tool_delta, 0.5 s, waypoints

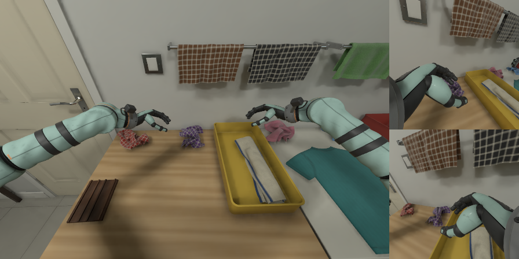R 219 306 450, -81 59 -2, -3 0 100, 43, tips 13 11 104, 18 67 106, 4 67 105. L -109 318 432, 81 58 -3, -4 0 -100, 43, tips 13 -12 105, 18 -67 106, 3 -67 106. Base. Head 0 30. Camera 561, 0 62 78, 100 0 0

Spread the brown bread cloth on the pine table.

R540608497454549520499t500500500i500501500m500500500 L544370490548547481499t500501500i500500500m500500500 B500500500
